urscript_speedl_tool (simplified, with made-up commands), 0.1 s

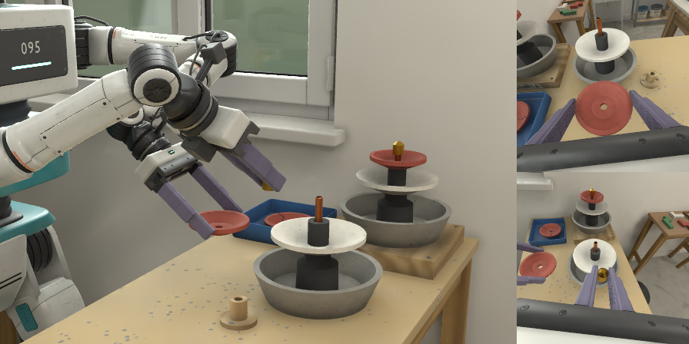R 17 278 1012, 57 65 50, 66 1 -75, 21. L -66 412 1215, 70 65 -30, -39 0 -92, 109. Base. Camera 1300, 0 26 97, 100 0 0

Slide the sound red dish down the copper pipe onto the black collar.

right: speedl(in_tool([0.000, 0.000, 0.000, 0.00, 0.00, 0.00]), a=5)
right: rq_move(255)
left: speedl(in_tool([0.236, 0.011, 0.032, -0.19, 0.06, 0.22]), a=5)
left: rq_move(56)
set_base([0.000, 0.000, 0.00])
